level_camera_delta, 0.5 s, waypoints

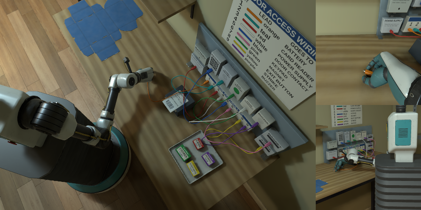R -126 1202 678, -11 82 56, 98 -1 19, 12, tips 17 28 124, 15 66 125, 7 44 74, -10 40 66, -21 39 59. Base. Camera 1216, -4 93 36, 100 5 0

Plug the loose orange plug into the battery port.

R505501489499508501488t499510498i501490498m500500495r500500495l501501495
